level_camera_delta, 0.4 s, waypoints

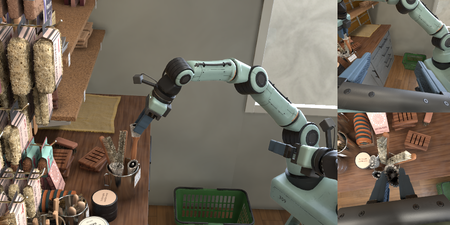R -47 693 1147, -50 87 0, -2 -2 100, 23. L 359 613 943, -34 36 87, 93 29 24, 94. Camera 932, 3 48 87, 100 -6 0

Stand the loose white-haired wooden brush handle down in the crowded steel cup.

R489563494500501500477 L500500500
